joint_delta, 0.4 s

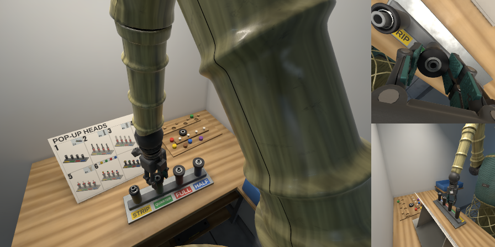R joints 150 -12 15 133 8 -16 160, 514 -68 139, 0 0 -100, 51 -86 0, 49. Torso joints 652. Base. Camera 129 -32 712, 72 -30 -63, -38 -93 0

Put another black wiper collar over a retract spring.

R506479488499592494534513 B500500500
